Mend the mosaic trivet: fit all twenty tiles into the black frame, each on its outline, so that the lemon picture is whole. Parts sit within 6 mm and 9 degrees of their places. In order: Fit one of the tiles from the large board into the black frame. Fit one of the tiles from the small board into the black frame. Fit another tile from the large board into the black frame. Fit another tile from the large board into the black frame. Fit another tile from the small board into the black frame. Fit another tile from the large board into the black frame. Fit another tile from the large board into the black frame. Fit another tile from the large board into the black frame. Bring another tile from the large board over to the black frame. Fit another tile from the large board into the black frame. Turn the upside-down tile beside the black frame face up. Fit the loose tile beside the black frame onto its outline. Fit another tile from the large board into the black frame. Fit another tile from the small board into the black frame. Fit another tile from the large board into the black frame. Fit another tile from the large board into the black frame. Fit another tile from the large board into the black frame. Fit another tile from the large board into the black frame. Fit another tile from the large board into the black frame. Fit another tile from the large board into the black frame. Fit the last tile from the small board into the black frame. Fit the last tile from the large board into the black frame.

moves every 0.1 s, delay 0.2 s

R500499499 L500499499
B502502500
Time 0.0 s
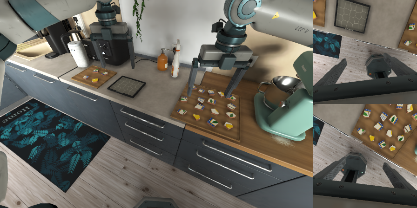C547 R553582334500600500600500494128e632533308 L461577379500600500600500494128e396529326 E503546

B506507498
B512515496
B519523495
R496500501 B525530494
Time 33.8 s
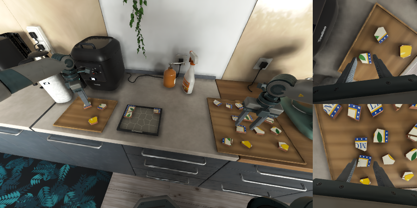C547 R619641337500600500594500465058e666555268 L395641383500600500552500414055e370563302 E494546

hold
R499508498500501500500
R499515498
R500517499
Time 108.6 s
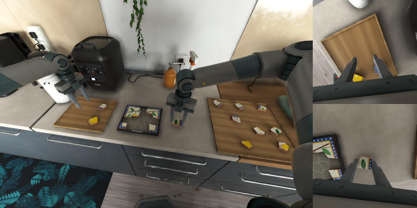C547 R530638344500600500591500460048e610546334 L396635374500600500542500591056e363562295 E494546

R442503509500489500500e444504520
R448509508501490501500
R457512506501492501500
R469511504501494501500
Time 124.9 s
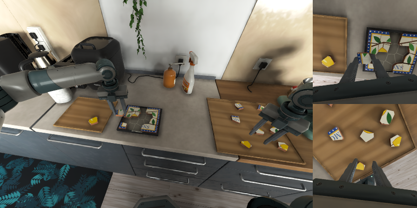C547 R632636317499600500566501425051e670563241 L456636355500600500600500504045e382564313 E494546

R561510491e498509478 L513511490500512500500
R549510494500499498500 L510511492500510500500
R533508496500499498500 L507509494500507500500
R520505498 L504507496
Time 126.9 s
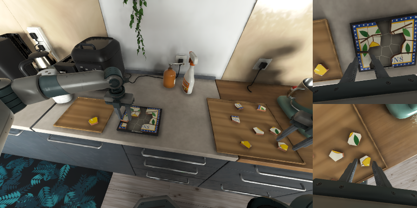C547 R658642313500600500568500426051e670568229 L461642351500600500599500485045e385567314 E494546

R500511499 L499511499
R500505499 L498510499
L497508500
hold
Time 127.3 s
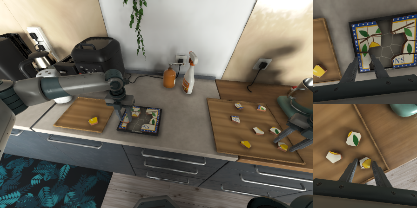C547 R658647313500600500568500426051e670567230 L461645351500600500599500485045e385569314 E494546

L497501499
hold
R499498499500500500460
R499498499500500500460
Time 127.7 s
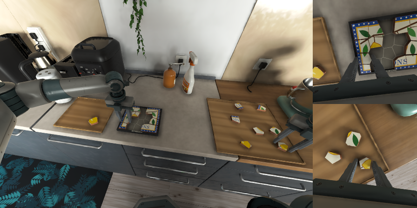C547 R658647313500600500568500426051e670567230 L461647352500600500599500485045e385570314 E494546

R499498499500500500460
hold
hold
hold
hold
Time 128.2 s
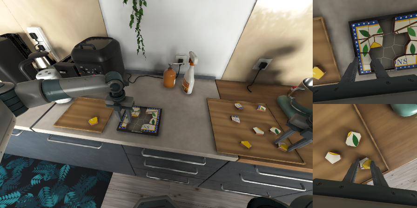C547 R658647313500600500568500426039e670567230 L461647351500600500599500485045e385570314 E494546

hold
R497489499 L499500499500500500510
R492480500501502500500 L499499499500500500506
R480472504501504500500e501499506 L499495499
R466472508500507500500e501498516 L499489499e501494502
R448477513499510500500e502493530 L497483499e499489501
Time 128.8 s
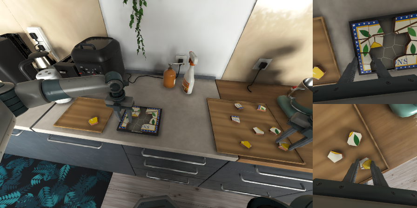C547 R656642314500600501566500425039e670567229 L460647351500600500599500485051e385570314 E494546

R435483517499513500500e502487541 L494479499
R424490519500515500500 L482479498500499500500
R419494521500516501500 L469479497500499500503
R415497521500517501500 L452482497500498500500
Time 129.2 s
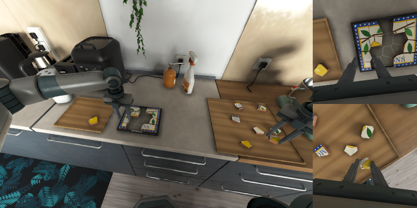C547 R637636319501600500556499417039e670563241 L459641351500600500599500485051e383566313 E494546

R414498521500518501500 L441487495500498500503
R414499521500518501500e480472582 L431492495
R414499521500517501500 L426496495500498500503
R415499522501517501500 L423498495500498500500e459494456
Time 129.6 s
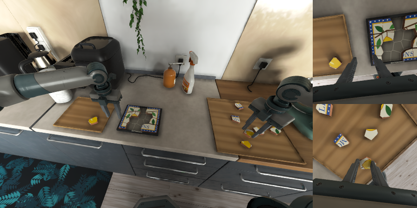C547 R610635327501600500538499408039e667555265 L442636350500600500599500487055e371563303 E494546

R415499522501517501500 L424499495500498500500
R414499522501518501500e450481585 L428499495500498500500
R414499522500518501500e442483583 L434499495500498500505
R414499522500518501500e435486579 L445500495500498500500
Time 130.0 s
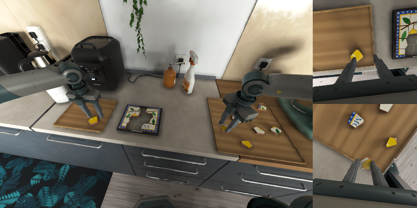C547 R583635334501600500519500402039e655547294 L417635349500600500599500489058e358561288 E494546

R415500522500517501500e431490572 L456500496
R415499522501517501500e428494565 L471500497
R416499522501517501500e425496558 L483499498500499501500
R416499522501517501500e424497551 L492499498
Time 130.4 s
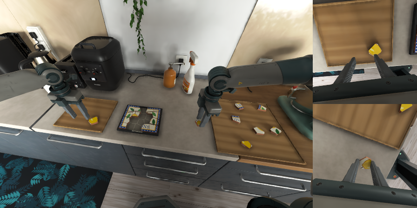C547 R555635342501600499499499400039e633543319 L401636348501600500600499491063e352561279 E494546

R416500522501517501500e421500545
R416500522501518501500e419502539
R417502521501517501500e419506533
R422505520501516501500e424508526
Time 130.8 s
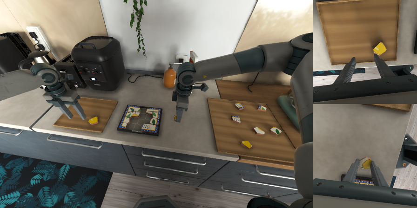C547 R527635349501600500480500402039e607542335 L399636348500600500600500492063e351561278 E494546

R429509518501515501500e429512520
R441511516501513501500e440513514
R454512512501510501500 L502498499
R470509509501506501500
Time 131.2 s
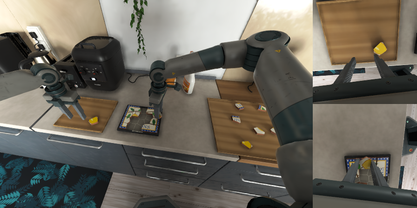C547 R503638356501600500463500407039e583545342 L399636348500600500600500492063e352561277 E494546

R483506505500504501500
R493503502
hold
hold
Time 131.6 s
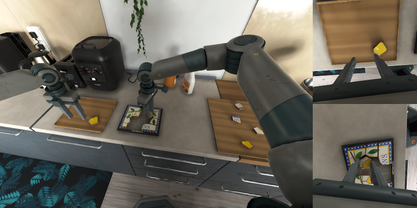C547 R494641358500600500457500410039e575548344 L400636348500600500600500492063e352561278 E494546

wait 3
R502499499 L502499499
R503499499 L503499499
R503499499
R503499499
hold
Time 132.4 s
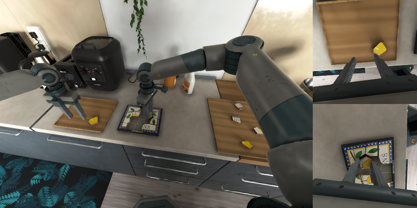C547 R494641358500600500457500410039e575548344 L400636348500600500600500492063e352561278 E494546

hold
hold
R501503499501499500500
R501507499
R501510498
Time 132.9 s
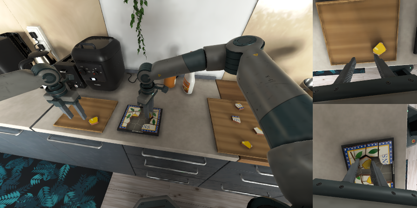C547 R495641358500600500457500410039e575548344 L400636348500600500600500492063e352561278 E494546

R501510499
R503507500
R504504500
R504501500
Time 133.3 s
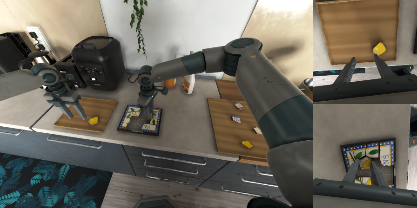C547 R495645358500600500458500409039e575550344 L400636348500600500600500492063e352561278 E494546

hold
hold
hold
R501499499500500500510
R501499499500500500506
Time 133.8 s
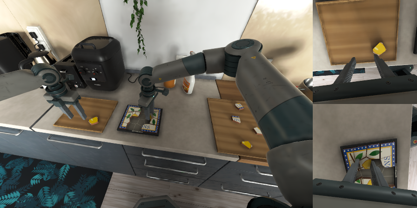C547 R496645358500600500457500409039e575550344 L400636348500600500600500492063e352561278 E494546

R501498499
R503491499
R508482500
R521476501
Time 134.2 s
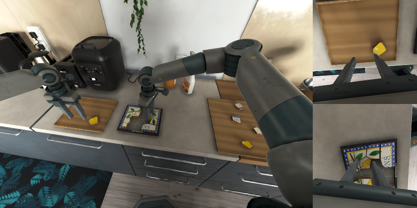C547 R496645358500600500457500409045e575550344 L400636348500600500600500492063e352561278 E494546

R537475503500499500500
R555480505
R570485506500498500503e563489484 L502498499
R581492507e570494479
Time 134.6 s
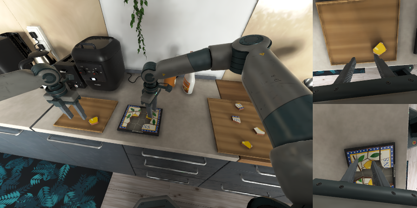C547 R503638359500600501458501409045e586545342 L400636348500600500600500492063e352561278 E494546

R586496507499498500505e572495474
R588498507
R589499507499498500500
R590499508
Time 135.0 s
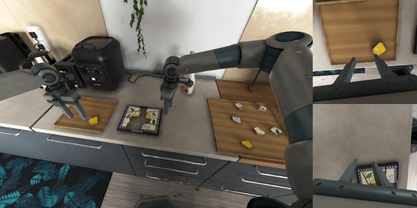C547 R528635362500600500460500408050e609543334 L400635348500600500600500492063e352561278 E494546

R590500508500498499503
R590500508500498499500e556504459
R590500508e551504458
R590499508500498500500e546504458
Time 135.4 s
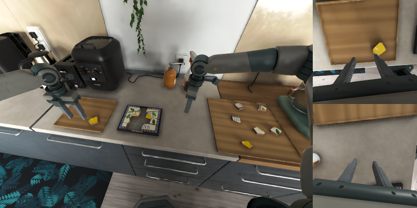C547 R558635365499600500462500408053e631545320 L400635348500600500600500492063e351561278 E494546

R589499508e541506459
R589499508500498499500e535507462
R589499507e530506464
R589499507500498499500
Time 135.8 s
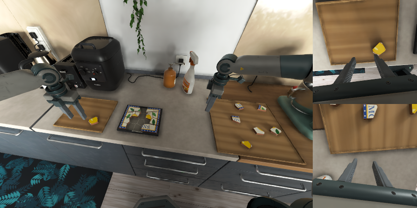C547 R587636368499600500464499407053e646547306 L400636348500600500600500492063e351561278 E494546

R589499508
R589499508501498499500
R589500508501498499500
R589501508e508505488
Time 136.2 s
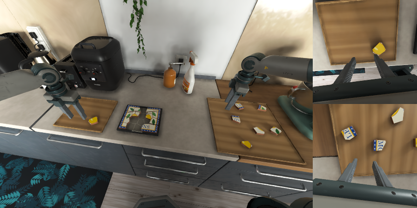C547 R616635371499600500465499406053e654549295 L400635348500600500600500492063e351561278 E494546

R588502508500498499500e504505493
R583505508e499504502
R575508507
R563511506501499499500
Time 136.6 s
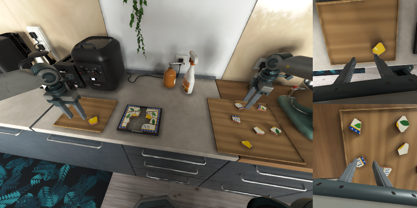C547 R646636374499600500467499405053e657552291 L400635348500600500600500492063e351560278 E494546

R549510505
R533508503501499499500
R519505501
R508502500
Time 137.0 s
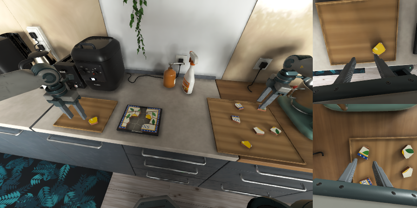C547 R667640376499600500468499405053e655554293 L400635348500600500600500492063e351561278 E494546

hold
R500499500
hold
hold
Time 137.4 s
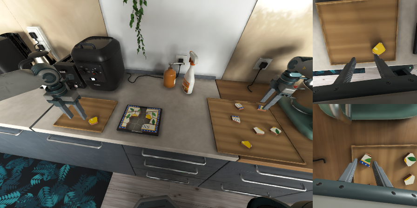C547 R670641376500600500469500405053e655555294 L400635348500600500600500492063e351561278 E494546

hold
hold
hold
R497498499
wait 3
R499506498
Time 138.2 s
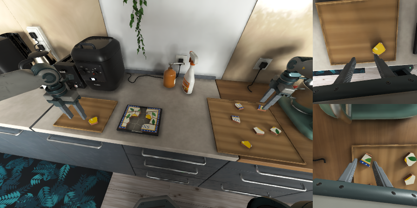C547 R670641376500600500469500405053e655555294 L400635348500600500600500492063e351561278 E494546

R499514498
R499516498
R499512498
hold
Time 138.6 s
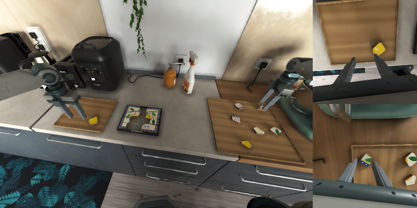C547 R670644376500600500469500405053e655556294 L400635348500600500600500492063e351561278 E494546

R500501498500500500460
R500499498500500500460
R500499499500500500460
R499499499500500500490
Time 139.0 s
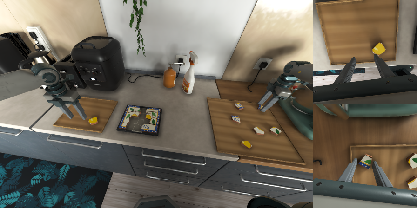C547 R670646376500600500469500405041e654557294 L400635348500600500600500492063e351561278 E494546

R499497499500500500490
R497489499500500500490
R493480499500501500500
R480473498500503499500
R465471498500505499500
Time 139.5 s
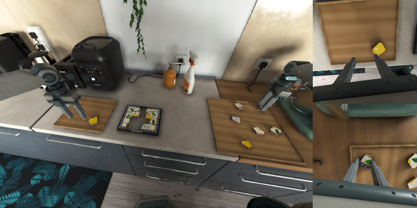C547 R669645376499600500469500405041e655556294 L400635348500600500600500492063e351561278 E494546

R446476498500508500500e501486497
R433482498500510500500e498487502
R422489497500512501500
R416494496500513501500
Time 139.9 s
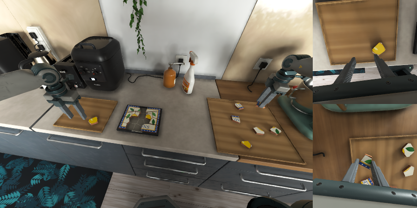C547 R658637376500600500463500407041e656552292 L400635348500600500600500492063e351561278 E494546

R413497496500514501500
R412499496500514501500
R412499497500514501500e479492530
R413499497499514501500e476491532
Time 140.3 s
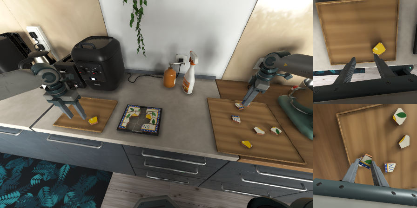C547 R631635375501600501449501414041e653549295 L400635348500600500600500492063e351560278 E494546

R413499497499514501500e471489536
R413499497500514501500
R413499497500514501500
R413498497500514500500
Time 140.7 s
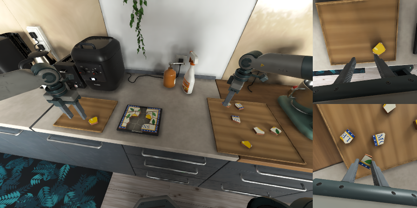C547 R602635375500600500436500423041e645546306 L400635348500600500600500492063e351561278 E494546

R413499496500514500500
R413499497500514500500e450495542
R413499497500514501500e447494540
R414498497500514501500e442494539
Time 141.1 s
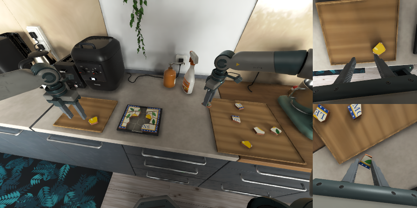C547 R573635374501600500425501434041e631544320 L400635348500600500600500492063e351560278 E494546

R414499497500514501500e438497537
R414499497500514501500e434499535
R414499497501514501500
R414499497501513500500
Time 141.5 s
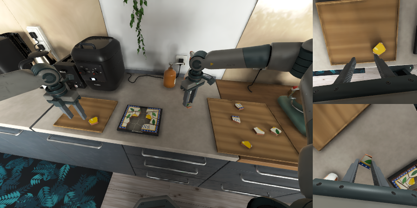C547 R545635374500600500415500447041e612543332 L400636348500600500600500492063e352561278 E494546

R414500497501513500500
R415502497500513500500
R420505497500513501500e427507515
R427509497500512501500
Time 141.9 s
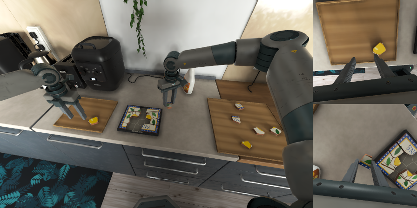C547 R516635373501600500408501461041e588544341 L400636348500600500600500492063e352561278 E494546

R440511498501510501500
R453511497501508501500
R469509498501505501500
R482506498501503501500
